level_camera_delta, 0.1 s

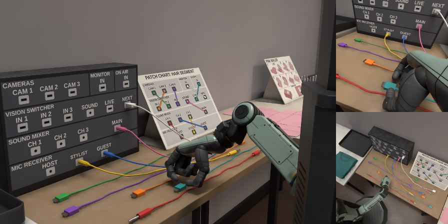R 37 413 903, -33 88 -34, -76 -4 65, 14, tips 22 33 129, 23 79 131, 8 52 89, -13 48 79. Base. Camera 1205, 0 22 98, 100 0 0

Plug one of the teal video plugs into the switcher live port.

R499510500500500500497t500502499i500498500m500500500r500500499 B500500500
